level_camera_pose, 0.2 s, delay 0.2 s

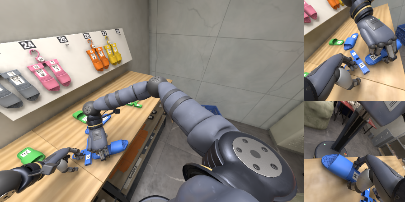R -228 515 229, -6 100 -3, 37 0 -93, 46, tips 15 16 124, 23 78 125, 6 77 125, -10 43 56, -22 42 51. L -337 508 171, 27 96 6, 21 0 -98, 30, tips 15 -24 124, 24 -69 125, 6 -70 126, -10 -40 66, -21 -39 59. Base. Head -38 40. Camera 542, 0 64 77, 100 0 0
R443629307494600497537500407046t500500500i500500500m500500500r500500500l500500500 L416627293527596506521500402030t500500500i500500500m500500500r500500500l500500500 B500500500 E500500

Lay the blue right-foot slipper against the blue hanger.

R440631307494600497537499407034t500511498i500495500m500495499 L417631293527596506521500402030m501500499
